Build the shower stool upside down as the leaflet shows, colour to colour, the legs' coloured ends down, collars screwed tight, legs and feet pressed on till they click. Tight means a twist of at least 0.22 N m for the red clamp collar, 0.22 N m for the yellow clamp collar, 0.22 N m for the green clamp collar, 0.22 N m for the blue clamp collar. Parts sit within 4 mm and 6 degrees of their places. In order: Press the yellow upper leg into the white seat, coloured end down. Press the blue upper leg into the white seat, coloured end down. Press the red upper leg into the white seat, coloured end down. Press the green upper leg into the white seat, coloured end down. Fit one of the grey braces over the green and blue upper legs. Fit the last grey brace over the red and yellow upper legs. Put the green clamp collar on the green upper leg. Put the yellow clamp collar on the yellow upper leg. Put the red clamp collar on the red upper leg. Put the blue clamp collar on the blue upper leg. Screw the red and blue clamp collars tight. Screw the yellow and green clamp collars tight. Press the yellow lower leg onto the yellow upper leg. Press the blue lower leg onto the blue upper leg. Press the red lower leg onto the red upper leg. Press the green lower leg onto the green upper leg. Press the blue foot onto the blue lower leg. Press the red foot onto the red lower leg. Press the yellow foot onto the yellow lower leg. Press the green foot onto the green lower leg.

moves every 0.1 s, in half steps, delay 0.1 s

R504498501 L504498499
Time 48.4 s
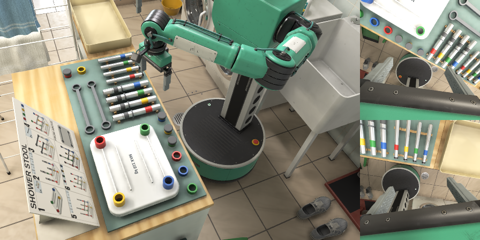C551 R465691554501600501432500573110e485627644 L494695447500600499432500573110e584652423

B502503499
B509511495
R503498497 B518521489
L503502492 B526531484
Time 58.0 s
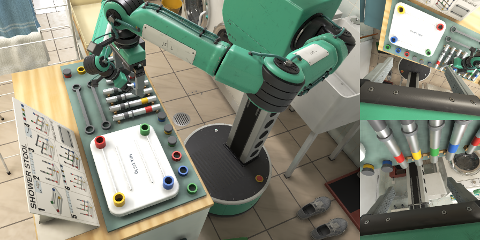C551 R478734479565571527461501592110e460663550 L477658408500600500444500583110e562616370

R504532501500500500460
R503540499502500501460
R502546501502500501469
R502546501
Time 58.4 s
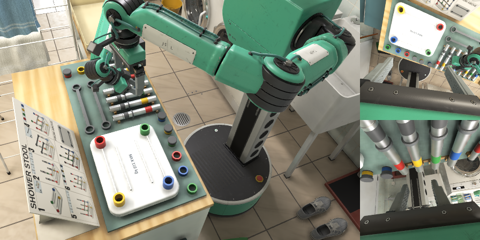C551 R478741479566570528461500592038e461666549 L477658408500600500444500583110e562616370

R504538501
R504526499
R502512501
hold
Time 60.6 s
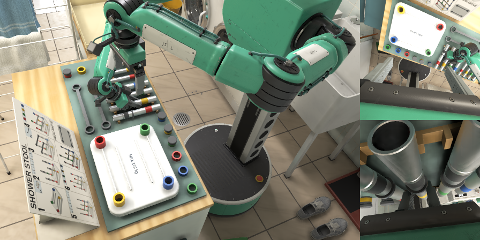C551 R478762478565571527461501592025e464677542 L477658408500600500444500583110e562616370

R484464486487484527500 L528502480500524500500
R474450477486482529500 L538504475500528500500
R469438460485484531500 L544506468500528500500
R464430444484484530500 L551508462500528500500
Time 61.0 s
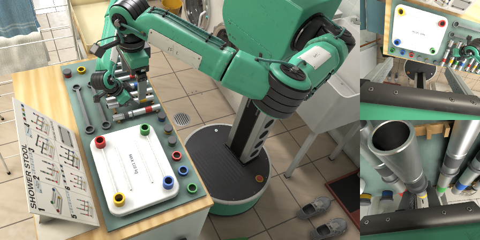C551 R475756476550582527452501588025e462670544 L482659405500600499457500590110e566617366

R461428426482484528500 L559510456500528500500e554510459
R462436411482484528500 L565512452502528501500
R468446401480484527500 L570512449502528501500
R472454394480482527500e503470429 L570514448500528500500
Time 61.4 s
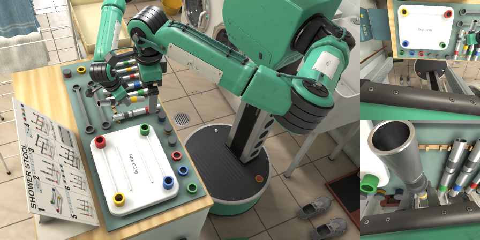C551 R466743462529593520442500582025e460660538 L493662396499600500476500597110e578619357

R474458388478484527500e506470426 L570514448500528500500
R479462386478484527500 L570512449501528498500
R484468385477484526500 L570512449501526498500
R489470382475482523500 L569512451500526500500e570516473
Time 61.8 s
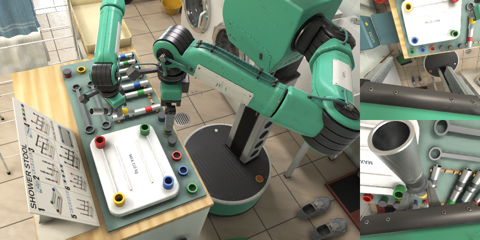C551 R461734439509599509433500574025e461654524 L507665385499600500497500600110e593624349

R493472382475484523500 L569512451500528500500e573512476
R496474380475484523500 L569512451498528499500
R500478380473484523500 L569512451498528499500
R504480381472484522500 L567512451500528500500
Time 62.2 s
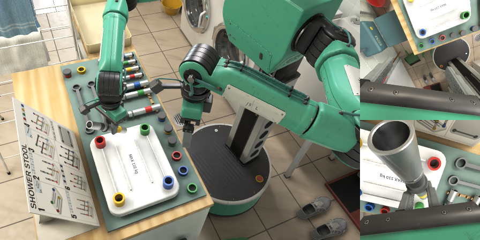C551 R459729414492599492424500565025e465652509 L521668374499600500516500599110e609627343

R510482381472484522500 L567512451501528498500
R515486380472484520500 L567512451500526500500
R522492383471484518500 L564512454500526500500
R530500390469482517500 L560512459500528500500
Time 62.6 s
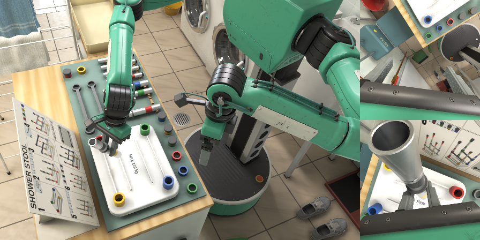C551 R460725388480594472417499556025e471653495 L535671363500600500536500593110e625631341

R534506404469482517500 L552510465500528500500e554506501
R533508420469484517500 L544506470498528499500e544506502
R528508440467484516500 L535502478498528499500e533504503
R525508458468484515500 L528504484500528500500e527506503
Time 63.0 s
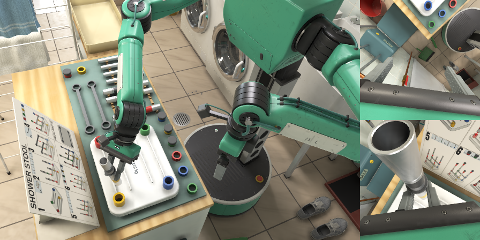C551 R467726367474583450411500545025e479658485 L546673354499600500554500584110e637634341

R516506476475488511500 L518502489500520500500e516506501
R509504492488494504500 L509500497
R504500501496498501500
L501496504500500500500
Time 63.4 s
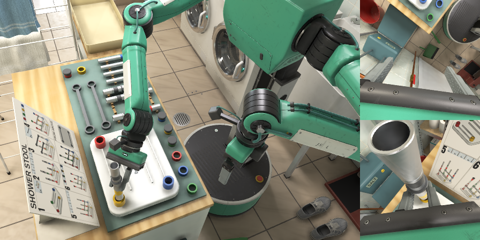C551 R470727360473571435407499538025e479662485 L550674351500600500565500576110e642635341

hold
R500502506
R497508509 L501498503
R494510511499500502500
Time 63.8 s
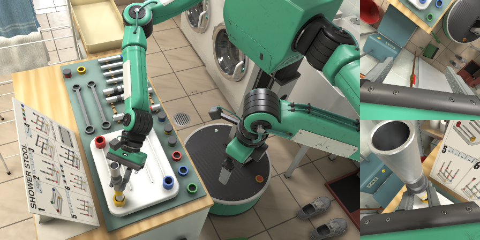C551 R470728360473571435407500538025e479662486 L550674351500600500565500576110e642635341

R496506507
R501506504
R503508505
R503508505
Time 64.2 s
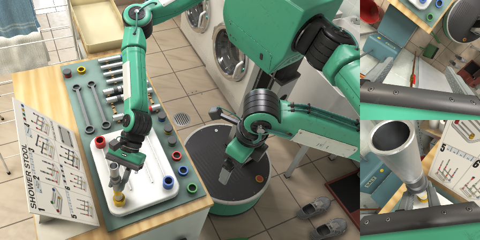C551 R469730361473571435407499538025e479664486 L550674351500600500565500576110e642635341

R501504504
hold
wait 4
R500496506
hold
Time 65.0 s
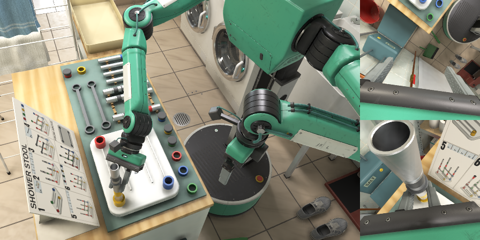C551 R469732361473570434407499538025e479665486 L550674351500600500565500576110e642635341

R499496508
hold
R500496506
hold
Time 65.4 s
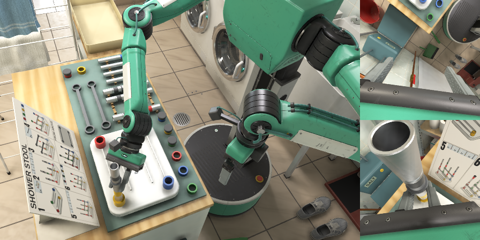C551 R469731361473570434407500537025e479665487 L550674351500600500565500576110e642635341

R500508506
R500520506
R500528506
R501528504
R501528504
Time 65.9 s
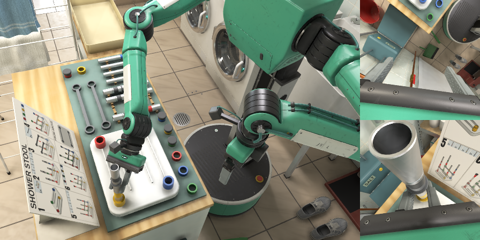C551 R469735361473570434407500537025e480667486 L550674351500600500565500576110e642635341

R501528504
R501524504
R500530506
R498532506
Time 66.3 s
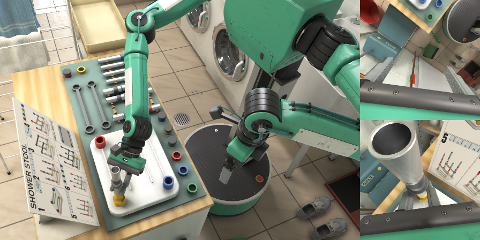C551 R469738361473570434407499537025e481669486 L551674352499600500565500576110e642635341

hold
R499516508
R500498506
R500494506
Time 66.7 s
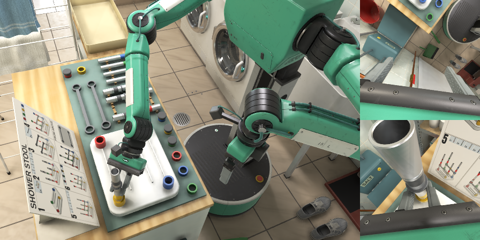C551 R469738361472569433407499537025e481669485 L551674351500600500565500576110e642635341

hold
R499492508
hold
hold
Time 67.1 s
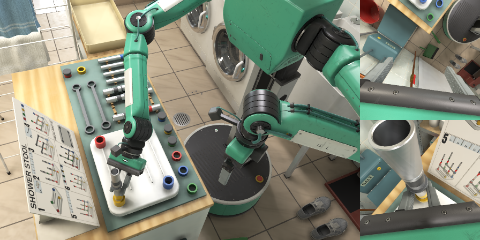C551 R469738361472570434407499538025e481669486 L550674351500600500565500576110e642635341

R503496505500500500500
hold
hold
hold
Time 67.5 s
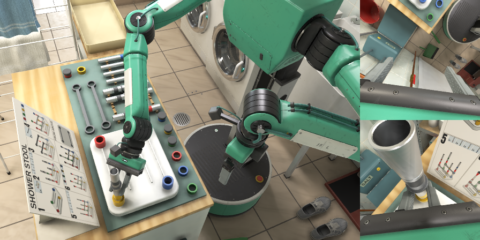C551 R469738361472570434408499538025e481669486 L550674351500600500565500576110e642635341

R501496504
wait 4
R501498504500500500513
hold
hold
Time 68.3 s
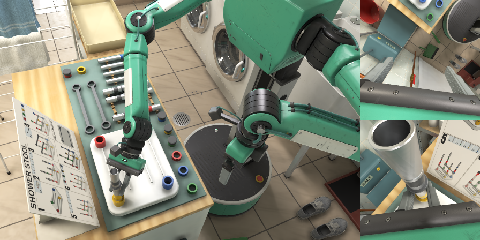C551 R469738361472570434408499538026e481669486 L550674351500600500565500576110e642635341

R503498503
R506496513506502496500
R514496528518508491500
R520494549525512487500
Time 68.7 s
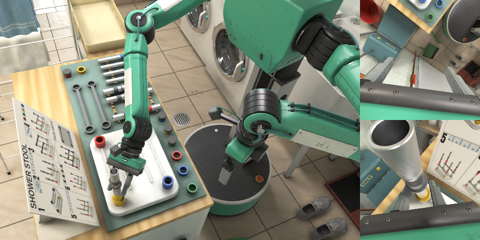C551 R469738362472571435408499539038e481668486 L550674351500600500565500576110e642635341

R526496568528514486500
R525498589528516484500
R527500608528516484500
R526500618528514484500
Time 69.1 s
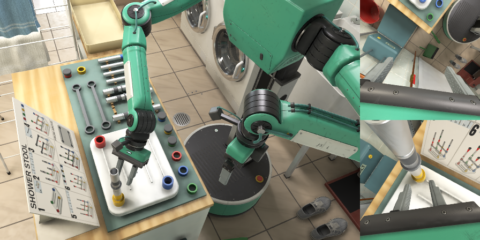C551 R474738374474584453412500547038e477662489 L550674351500600500565500576110e642635341

R522500623527514482500
R518502624527516482500
R513504626527516482500
R511504626525516481500
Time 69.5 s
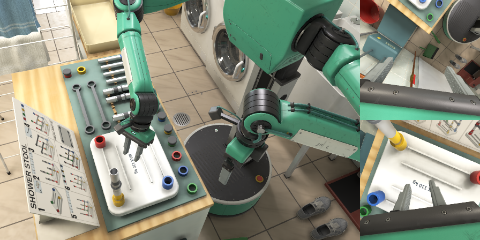C551 R478738399481594472417500556038e469658501 L550674351500600500565500576110e642635341

R506504626526516479500
R504504626526516479500
R503504625524516478500
R501504625522516478500
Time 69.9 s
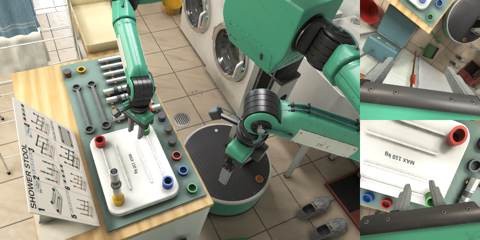C551 R480739424492599491424499565038e463656515 L550674351500600500565500576110e642635341

R498504626523516476500
R496504625523516476500
R494506625523516476500
R492508624521516475500e495498578
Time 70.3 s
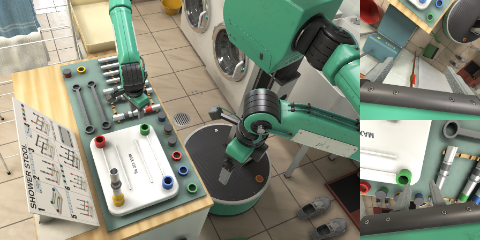C551 R479740449508599507432500573038e460656533 L550674351500600500565500576110e642635341

R489508621521516475500e499500580
R485506620519514475500e503506579
R484508619520514473500e507508580
R479512613518516472500e509510568
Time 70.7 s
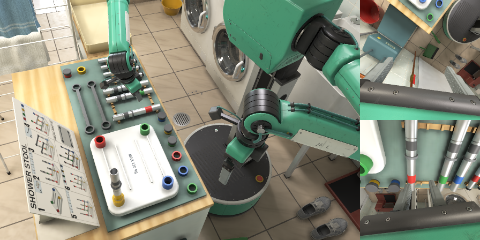C551 R477742473526595519440500580038e459657550 L550674351500600500565500576110e642635341

R473520605517516474500
R471524594517516474500
R474522578515516473500
R479518556513514473500
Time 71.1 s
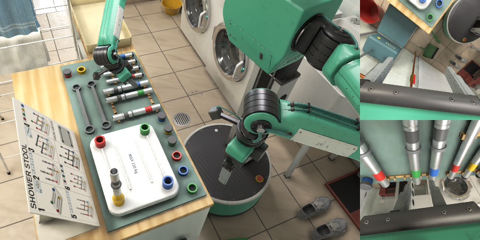C551 R472745495547585526450501587038e462659564 L550674351500600500565500576110e642635341

R485514537513514473500
R491510520511512478500
R497504509506506489500
R501500503
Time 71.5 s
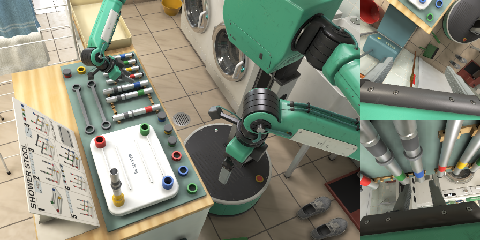C551 R468749503564572528459501591038e463664564 L550674351500600500565500576110e642635341

hold
hold
R501498503500500500500
R500504500
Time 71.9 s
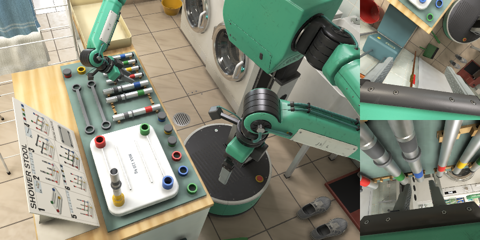C551 R468749504565571528460501592038e463664564 L550674351500600500565500576110e642635341

R501536498
R501566496e500532462
R503568497
R501546498502500501500
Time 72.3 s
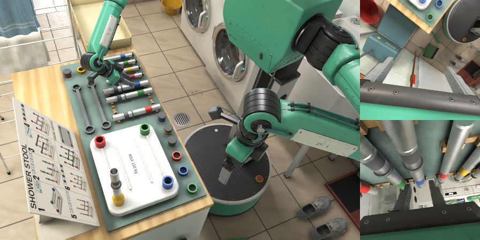C551 R468756503566570528460501592038e463668561 L550674351500600500565500576110e642635341

R501524503
hold
hold
hold
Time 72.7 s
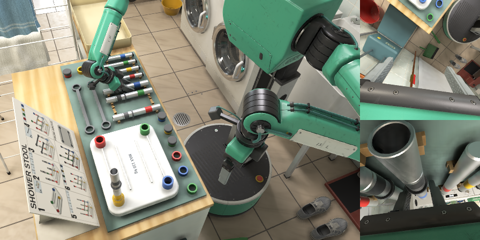C551 R468762503566570528460500592038e463671558 L550674351500600500565500576110e642635341

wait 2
R502500501
R503500499
hold
L501498503
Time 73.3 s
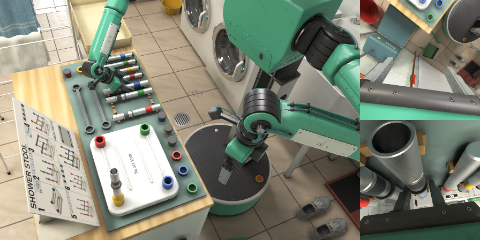C551 R468762503565570528460500592038e463671558 L550674351500600500565500576110e642635341

hold
hold
R499500502500500500463
hold
hold
